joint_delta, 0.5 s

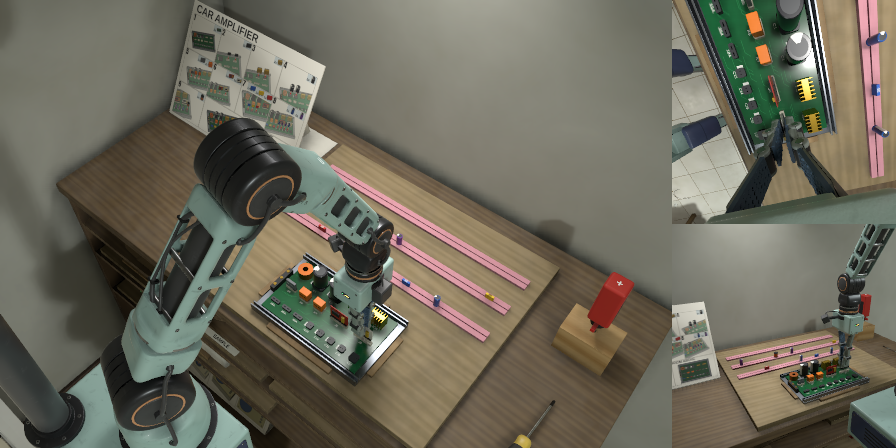R joints 25 25 14 125 -11 30 -92, 408 -84 82, 0 0 -100, 100 -1 0, 6. Torso joints 381. Base. Camera -132 -469 1170, 49 41 -77, 63 -77 0

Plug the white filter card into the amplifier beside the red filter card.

R495516494500493484506494 B500500500
